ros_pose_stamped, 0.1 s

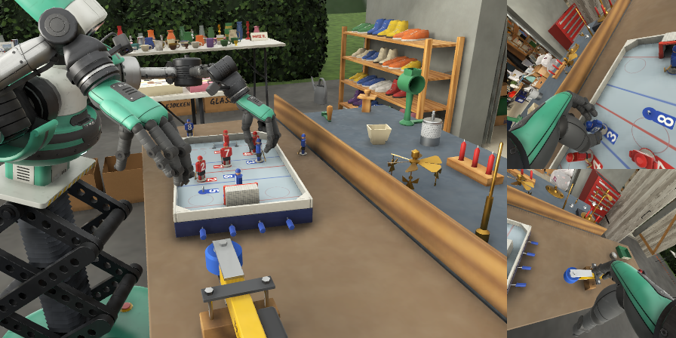R 457 -404 228, 0 0 -100, 97 -25 -1, 96, tips 15 -12 123, 21 106 124, 4 106 125, -13 107 122, -28 104 102. L 575 82 86, 0 0 -100, -97 26 0, 29, tips 15 -24 125, 24 -68 126, 6 -68 125, -10 -41 61, -22 -40 55. Base. Camera 674 -965 468, -10 91 -39, 99 10 -3
right_pose: {position: {x: 0.4571, y: -0.4040, z: 0.2275}, orientation: {x: -0.791, y: -0.612, z: 0.001, w: 0.002}}
right_gripper: {position: 0.0960}
right_thumb: {thumb_x: 0.0150, thumb_y: -0.0120, thumb_z: 0.1231}
right_index: {index_x: 0.0211, index_y: 0.1056, index_z: 0.1242}
right_middle: {middle_x: 0.0040, middle_y: 0.1063, middle_z: 0.1253}
right_ring: {ring_x: -0.0125, ring_y: 0.1067, ring_z: 0.1216}
right_little: {little_x: -0.0281, little_y: 0.1044, little_z: 0.1022}
left_pose: {position: {x: 0.5745, y: 0.0822, z: 0.0859}, orientation: {x: -0.609, y: 0.793, z: 0.001, w: 0.001}}
left_gripper: {position: 0.0288}
left_thumb: {thumb_x: 0.0150, thumb_y: -0.0243, thumb_z: 0.1246}
left_index: {index_x: 0.0243, index_y: -0.0682, index_z: 0.1260}
left_middle: {middle_x: 0.0061, middle_y: -0.0680, middle_z: 0.1255}
left_ring: {ring_x: -0.0104, ring_y: -0.0409, ring_z: 0.0607}
left_little: {little_x: -0.0222, little_y: -0.0402, little_z: 0.0546}
base: {forward: 0.0000, left: 0.0000, turn_left: 0.000}

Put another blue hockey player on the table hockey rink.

left_pose: {position: {x: 0.5747, y: 0.0822, z: 0.0868}, orientation: {x: -0.609, y: 0.793, z: 0.000, w: 0.001}}
left_gripper: {position: 0.0284}
left_thumb: {thumb_x: 0.0147, thumb_y: -0.0245, thumb_z: 0.1246}
left_index: {index_x: 0.0242, index_y: -0.0690, index_z: 0.1260}
left_middle: {middle_x: 0.0057, middle_y: -0.0684, middle_z: 0.1254}
left_ring: {ring_x: -0.0093, ring_y: -0.0389, ring_z: 0.0637}
left_little: {little_x: -0.0212, little_y: -0.0398, little_z: 0.0577}
base: {forward: 0.0000, left: -0.0001, turn_left: 0.000}
